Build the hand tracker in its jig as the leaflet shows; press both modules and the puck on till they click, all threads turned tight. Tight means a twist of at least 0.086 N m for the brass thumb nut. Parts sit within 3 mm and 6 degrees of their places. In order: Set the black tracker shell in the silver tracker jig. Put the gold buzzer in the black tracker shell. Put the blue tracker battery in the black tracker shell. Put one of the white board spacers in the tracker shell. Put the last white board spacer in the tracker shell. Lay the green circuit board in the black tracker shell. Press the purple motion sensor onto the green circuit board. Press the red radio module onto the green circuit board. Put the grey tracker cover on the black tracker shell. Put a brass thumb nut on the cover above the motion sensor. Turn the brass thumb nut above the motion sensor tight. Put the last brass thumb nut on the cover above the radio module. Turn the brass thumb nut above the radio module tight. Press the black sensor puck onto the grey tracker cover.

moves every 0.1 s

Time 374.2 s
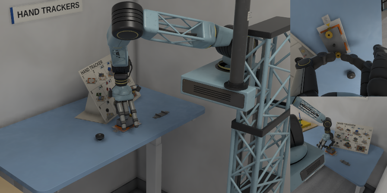C522 R469718724500600500545500411012t500480658i530609669m500515660r470603672e483579632

R500498500499466500500t500497500m500503500
R500499500500460500500t500496500i500504498m500505500r500505497e500501500
R501499501500459500500t500498500i500509493r500513492
R501500500500459500500i500511491r500515490e500501499
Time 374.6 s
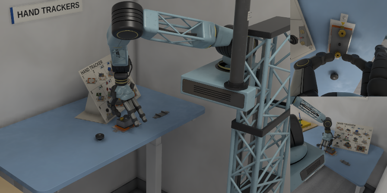C522 R470717724501600500587500450020t500477658i530615665m500520660r470611667e483579632

R500500500500459501500i500510492r500514490e500503499
R501500501500459501500i500507494r500509492
R501500501500459500500i500504496r500506495e500500500
R500500501500459500500i500502498r500504497
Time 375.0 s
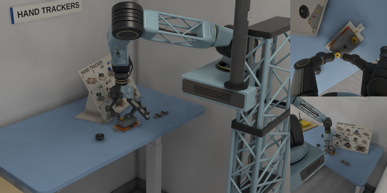C522 R470718724500600500600500509020t500477658i530623658m500520660r470623658e483579632

R500500500500459500500e500501499
R500499500500459500500e500502499
R500500501500459500500e500502499
R500500501500459500500r500502498e500501500
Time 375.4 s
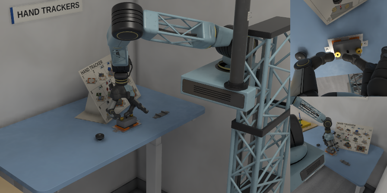C522 R470717724500600500576500565020t500477658i530624657m500520660r470623659e483579632

R500500501500459500500e500500500
R500499500500459501500e500500500
R500500500500460501500
R500501500500460500500e500500499
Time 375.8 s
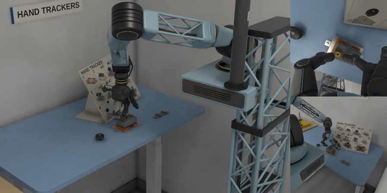C522 R470717724500600500525500597020t500477658i530624657m500520660r470623659e483579632

R500501500500459500500e499504501
R500501500500464500500
R500502500500474500500
R500502500500485500500e500503499
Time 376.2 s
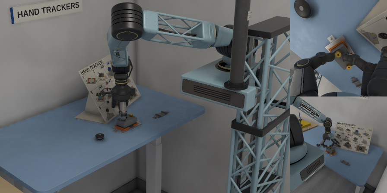C522 R469718724500600500479500598020t500477658i530624657m500520660r470623659e483580632

R500501500500494500500
hold
hold
hold
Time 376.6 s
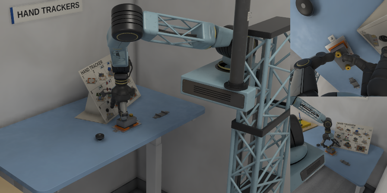C522 R469718724500600500476500597020t500477658i530624657m500520660r470623659e483581632

hold
R500499501500501500500t500502500m500498500r500502498
R500499501500503500500t500505500m500495500
R500500501500505500500t500505500m500495500
R500500500500507500500t500505500m500495500
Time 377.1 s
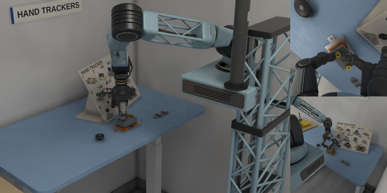C522 R469718724500600500482500598013t500480658i530624657m500516660r470622660e483580632

R500500500500513500500t500499500m500495500
R500500501500521500500m500495500e499502501
R500500501500530500500t500502498i500499501m500496498r500502498
R501501500500537500500t500509495i500495505m500489493r500499501e500501500
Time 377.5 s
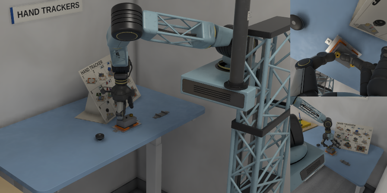C522 R469718724500600500517500598011t500479658i530624657m500513660r470621660e482580632

R501501500500540500500t500515492i500493506m500481487r500496504
R501501500500541500500t500516491i500493506m500479486r500493506e500501500
R501501500500541500500t500517491i500492506m500478486r500491507e500501499
R501501500500541500500i500492506r500492506e500501499
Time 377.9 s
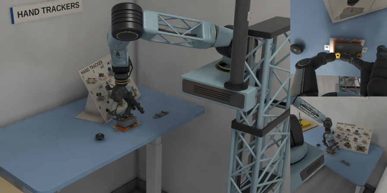C522 R469718724500600500571500571010t500480658i530616665m500514660r470614666e483580632

R501501500500541500500i500492506m500477485r500493505e500500500
R501501500500541499500i500492505e500500499
R500501500500541499500i500492505r500497502e500500499
R500501500500541500500e500500499
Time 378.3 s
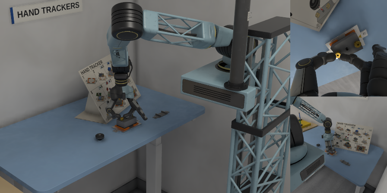C522 R470718724500600500598500517010t500480658i530606671m500514661r470608670e483579632

R500501500500541500500i500493504r500498501
R500501500500541500500e500501500
R500501501500541500500r500498501
R500501501500541499500i500497501r500496502e499502500
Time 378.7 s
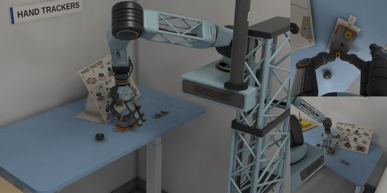C522 R469718724500600500591500457010t500480659i530600674m500514661r470606671e483579633

R500501501500541499500
R500501501500541500500i500497501r500496502e500501498
R499501501500541500500i500496502r500496502
R499501501500540500500e499503501
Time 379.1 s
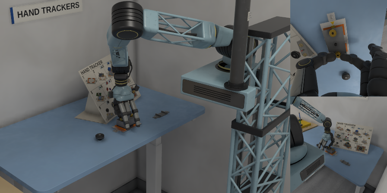C522 R469718723500600500550500413010t500481659i530596676m500514661r470601674e483579633

R499501501500528500500r500496502
R500501501
hold
Rm500476484r500497501
Rt500513492m500479487r500498501
Rt500506497m500491495r500499500
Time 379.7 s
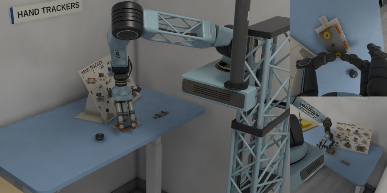C522 R469718723500600500534500406010t500481659i530595677m500514661r470597676e483579632

R500500501500498500500t500499500m500499500r500502499
R500499501500494500500m500501500
R500498501500489500500t500499500
R500498501500478500500t500498500m500502500e500501501
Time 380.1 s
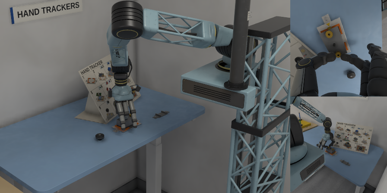C522 R469718724500600500545500411012t500480658i530595677m500516661r470598675e483578633

R501498501500467500500t500497500m500503500
R501499500500460500500t500495500i500507496m500506500r500507497e500501500
R501499500500459500500t500497499i500517491m500505499r500515491
R501500501500459500500i500523486m500503499r500516490e500501500
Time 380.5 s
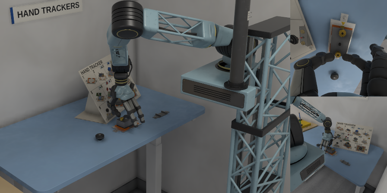C522 R469717724500600500587500450021t500476658i530605671m500521661r470607670e483578633

R500500501500459500500t500500499r500517488e500501500
R501500501500459500500t500501500i500512491r500513490e500501500
R500500500500459500500i500509493r500509493e500500500
R501500500500459500500r500504496e500500500
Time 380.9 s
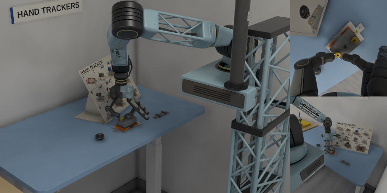C522 R470717724500600500600500509021t500477658i530622659m500521660r470621660e483578633

R500500500500459500500r500504496e500500500
R500500501500459501500i500502498e500500501
R500500501500459501500r500503497e500501500
R500499501500459500500
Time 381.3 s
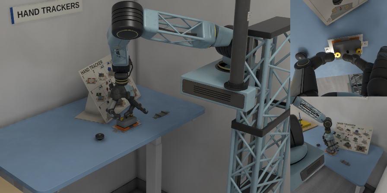C522 R470717724500600500576500565020t500477658i530623659m500521660r470621661e483578633

R500499500500459500500e500500500
R500500500500459500500r500503497
R500501500500459500500e499502501
R500500500500459500500
